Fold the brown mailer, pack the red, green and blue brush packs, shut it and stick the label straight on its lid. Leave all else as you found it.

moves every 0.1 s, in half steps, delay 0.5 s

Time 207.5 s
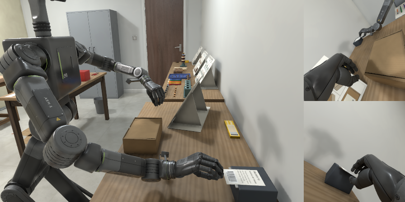C519 R550615395587544480543410490015t515532624i521562626m504562625r487562622l473564609e436575380 L501597527525594476452534581009t515465624i521441625m504441625r487440622l473439609e418548604

Rt500504500i500494500m500495500r500494500l500495500
R500498500m500495500l500495500
Rt500503501i500494500m500495500r500494500l500494500
Rt500503501i500494500m500495500r500494500l500494500
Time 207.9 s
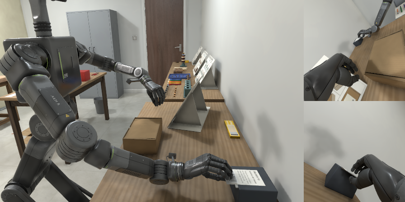C519 R556616394588544480543410490015t515532624i521562626m504562625r487562622l473564609e441575385 L501597528525594476452534581009t515465624i521441625m504441625r487440622l473439609e418548605

Rt500504500i500494500m500495500r500495500l500495500
Rt500506500i500499500m500495500
Rt500504499i500496499m500499500r500496500l500496500
Rt500508497i499494498m500499498r500495499l500495500
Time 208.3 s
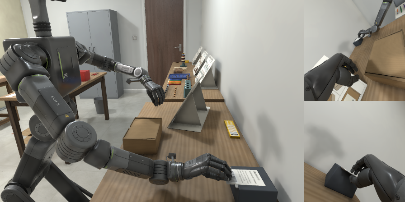C519 R556616394588544480543410490007t515535624i521557626m504558625r487558622l473560609e441575385 L501597527525594476452534581009t515465624i521441625m504441625r487440622l473439609e418548604

Rt500509496i499493497m500498497r500497499
Rt500511497i499492497m500496498r501497499
hold
Rm500497500r501497499
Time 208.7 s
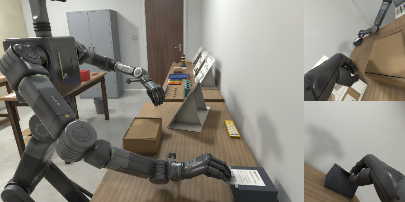C519 R556615394588544480543410490002t515537625i521553626m504553626r487552622l473554610e441575385 L501597528525594476452534581009t515465624i521441625m504441625r487440622l473439609e418548604

hold
Rt501509497
hold
hold
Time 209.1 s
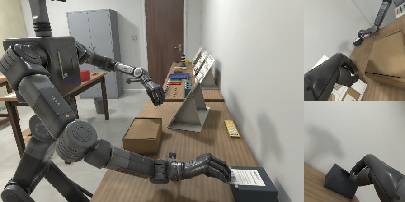C519 R556615394588544480543410490000t515538624i521552626m504553625r487550622l473549610e441575385 L501597528525594476452534581009t515465624i521441625m504441625r487440622l473439609e418548604

R490494499499500496500 L504498493501500503500t500506500i500494500m500494500r500494500l500494500
R481484500498500493500 L509500486504500506500t500510500i500489500m500489500r500491500l500491500
R468472502499500491500 L511500485506500506500r500491500l500491500
R454454504499500485500 L509498484506500506500
R450440505495500477500 L509498484504500506500
R448432510494500473500 L510502482504500506500
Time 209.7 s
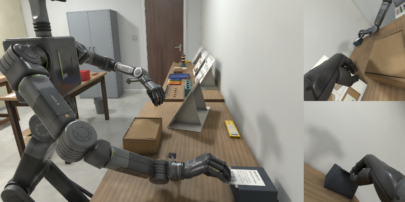C519 R556615394588543480542410491000t515539625i521552626m504552626r487550623l473549610e441575385 L501597528525594476452534581009t515466624i521441625m504441625r487440622l473438609e418548604

R448426529495500482500 L511502485506500506500
R447422552e474486464 L511502485506500506500
R445430577e483492480 L511500485506500506500
R446446594499498497500 L511500485506500506500
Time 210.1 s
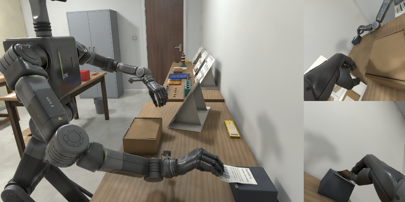C519 R549608395591535479534406492000t515540624i521551626m504552625r488548622l473549610e436575379 L504598524520596480450528582029t515475624i521431625m504431625r487430622l473429609e422550602

R447460605496498499500 L511502485504502508500
R447468609494498498500 L511500485504502506500
R447476615494498500500e510528541 L511500485506500506500
R449482616494498500500 L511502485506500506500
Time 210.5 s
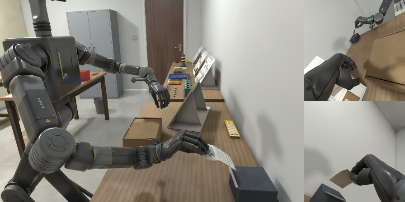C519 R538592403594525478524403495000t515540624i521551626m504552625r488548621l473549610e430573371 L506599521515597484449522583030t515475624i521430625m504430625r487430622l473429609e427551599

R452488615494498500500 L509502484504500506500
R452496613494498500500 L509500484504500506500
R453502611494498500500e508530572 L511500487504500506500
R454506607494498500500e509526575 L509500486504500506500
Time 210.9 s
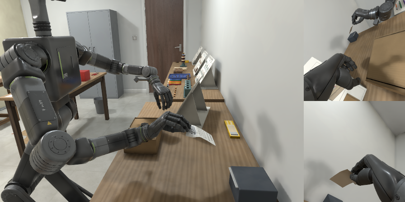C519 R526584426595524478524403498000t515540624i521551626m504552625r488548621l473549610e428576374 L509599518510599487449516584030t515475624i521430625m504430625r487430622l473429609e433553595

R457512604494498498500 L509500486504500506500
R459518598494498500500t499508497i500495498 L507500485504500506500
R462520589496498501500 L508500488505500504500
R464524583496498501500 L506500487505500504500
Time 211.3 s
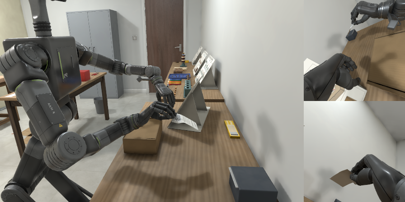C519 R516582450595523478525403503000t515540624i521551626m504552625r488548621l473549610e430584387 L512600515506599491448511585030t515475624i521430625m504430625r487430622l473429609e438553591

R469528574496498501500 L506500487505500504500
R476528561496498501500 L506500489503500503500
R485518533498498499500e500500532 L502498492501500503500
R492506510
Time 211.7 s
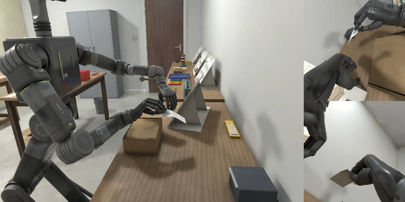C519 R508586472595522478524403508000t515540624i521551626m504552625r488548621l473549610e431590404 L513601513501600494448506585030t515475624i521430625m504430625r487430622l473429609e442554587

hold
hold
hold
hold
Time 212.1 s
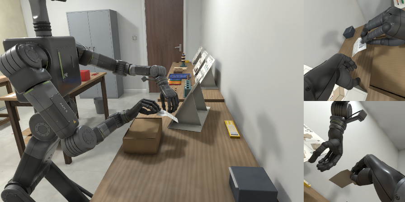C519 R502592487595522478525404511000t515540624i521551626m504552625r488548621l473549610e429593418 L515601511498600497448502585030t515475624i521430625m504430625r487430622l473429609e446554584

hold
L498496499
R497498495
hold
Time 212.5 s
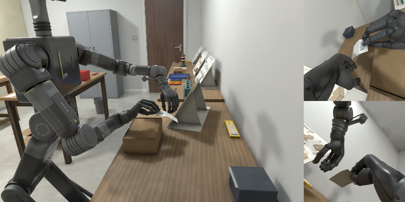C519 R502592488595522478524404511000t515540624i521551626m504552625r488548621l473549610e429592419 L515601511498600497448502585030t515475624i521430625m504430625r487430622l473429609e446554583

hold
R498498499
B497502498
B487508493
B473516486
B462523481
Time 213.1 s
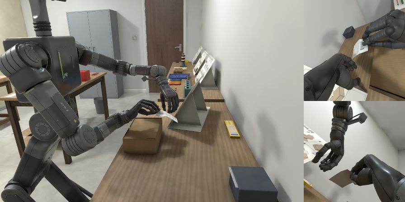C519 R502592487595522479524404511000t515540624i521551626m504552625r488548621l473549610e429592419 L515601511498600497448502585030t515475624i521430625m504430625r487430622l473429609e446553584

B456526478
B456526478
B462523481
B472517486
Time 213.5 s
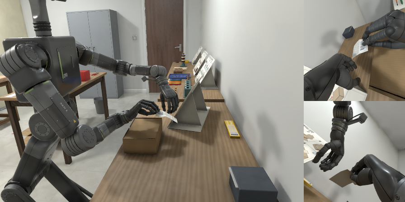C519 R501593487595522478525404511000t515540624i521551626m504552625r488548621l473549610e426592420 L514602511497600497449501586030t515475624i521430625m504430625r487430622l473429609e445553585

B487508492
hold
hold
hold
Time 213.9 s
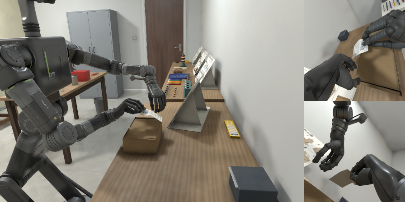C519 R481591493594521472524404509000t515540624i521551626m504552625r488548621l473549610e405592429 L496600515498600497454502589030t515475624i521430625m504430625r487430622l473429609e434553592

hold
L492496506
hold
hold
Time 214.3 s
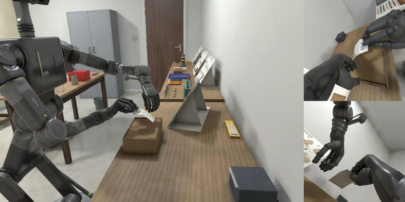C519 R475592495593521469525404509000t515540624i521551626m504552625r488548621l473549610e396592433 L491601516498600497457502590030t515475624i521430625m504430625r487430622l473429609e430554595

hold
hold
hold
R496512499504502499500
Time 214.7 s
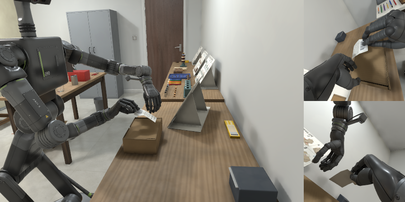C519 R476592494593522469525404509000t515540624i521551626m504552625r488548621l473549610e396592433 L491601516498600497457502590030t515475624i521430625m504430625r487430622l473429609e430553595

R496524499509502499500
R496530499511504499500m501497499
R497530497511504499500
R497528497509502499500
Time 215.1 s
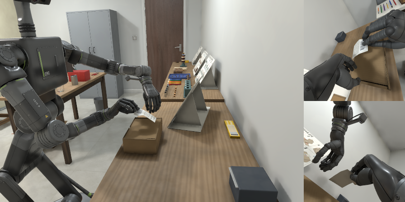C519 R476592494593522469525404508000t515540624i521551626m504552625r488548621l473549610e396592433 L491601516498600497457502590030t515475624i521430625m504430625r487430622l473429609e430553595

R497526497509502499500
R492526498506502506500
R489526501503502516500
R487526500503500522500
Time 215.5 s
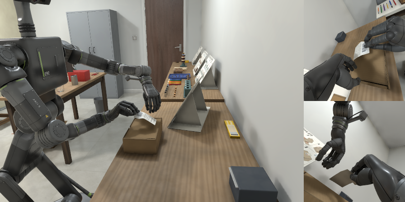C519 R476597494592523469525403503000t515540624i521551626m504552625r488548621l473549610e395593436 L491601516498600497457502590030t515475624i521430625m504430625r487430622l473429609e430553595

R489524501505500525500
R492520498505500525500
R496512499504500520500
R499506497
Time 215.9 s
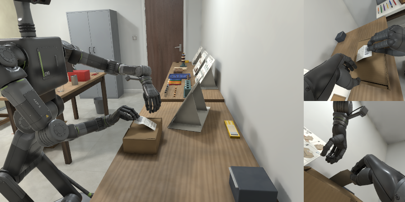C519 R475603494591525469526403497000t515540624i521551625m505551626r488548621l473549610e393594439 L491601516498600497457502590030t515475624i521430625m504430625r487430622l473429609e430553595

R499502497
hold
R499498497500500500500
Rt500511496i499494498m500497498r500498499 L499498491
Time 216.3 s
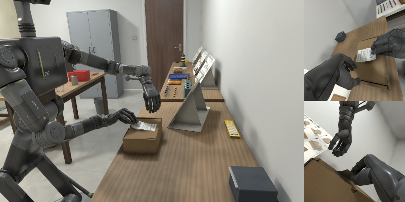C519 R473609494586542469542409494000t515540624i521551626m505551626r488548622l473549610e390596439 L491601516498600497457502590030t515475624i521430625m504430625r487430622l473429609e430553595

Rt502523490i499488495m500494496r500496498 L493498458
Rt504535482i498481491m500490494r501495497 L488498420
Rt505537480i498479490r501494497 L486502401
Ri497479490m501490494 L487512405
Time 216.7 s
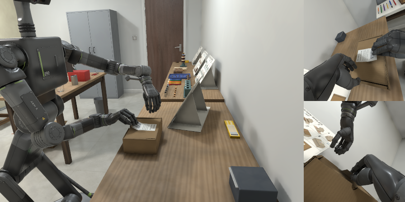C519 R473610494584546470546411494000t515539624i521551625m505551626r488548622l473549610e389596439 L491601516498600497457502590030t515475624i521430625m504430625r487430622l473429609e430553595

L490530423
L493544445
L495542471
L495534490
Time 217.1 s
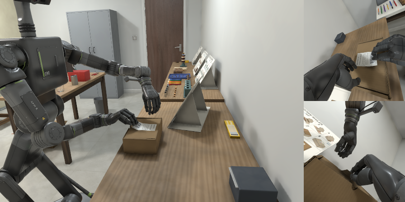C519 R473610494584546470546412494000t515541624i522551626m504551625r487548621l473549610e389596438 L490601508497600497457502590030t515475624i521430625m504430625r487430622l473429609e433555590

L498526499
L498524499
L496528499
Rt503529486i498485493m501493496r502494497 L496532499
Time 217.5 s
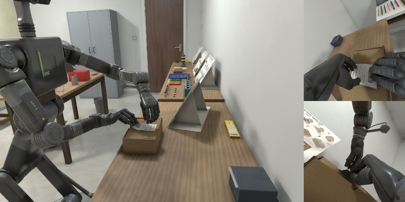C519 R473610494584546470546411494000t515541624i521551626m504551625r487547621l473549610e389596438 L488607491497600497457502590030t515475624i521430625m504430625r487430622l473429609e436559579

Rt501511496i499495498m500498499r501497499 L496532501t498499500
R496492499t500500499i499501500m500501500r500499500l500501500 Lt499498500
R494492500t499499500i499502500m500502500r500500499l500502500 Lt499492499i500503500m500500501
R491492501t499500499i500503500m500503500r500502499l500503500 L497532503t500485497i500506499m500502500
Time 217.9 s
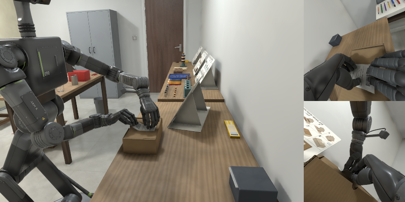C519 R473611494583546470547412494000t516541624i521550625m504550624r486549622l473549610e389596438 L488612490498600497457502590031t516476624i521430625m504430625r487430622l473429609e436562577

R489494503t499500499i500504500m500503500r500503500l500503500 L499532502t501478495i500509498m500504500
R486494504t498498498i500508500m500506500r500508500l499507500 Lm500504499
R482494505t498498498i500508500m500506500r500508500l499508500 L499530502t500482496i500503499
R480496504t498499499m500505501r501508500l498509500 Lt499498500i500498501m500497502
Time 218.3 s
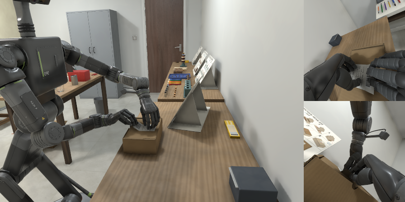C519 R473611494583546470546412494000t516538625i521550625m504550624r487549622l473549610e390596438 L488612490498600497457502590032t516478624i521430625m504432624r487430622l473429609e436562576

R477496505t497501499l500506500 Lt499507502i500494502m500494503
R472496508t496502499 L498524508t499510503i500492503m500493503
R463496509m500501500 Lt498512503i500491503
R459494510t496503498e487504496 Lt497512503i500491503
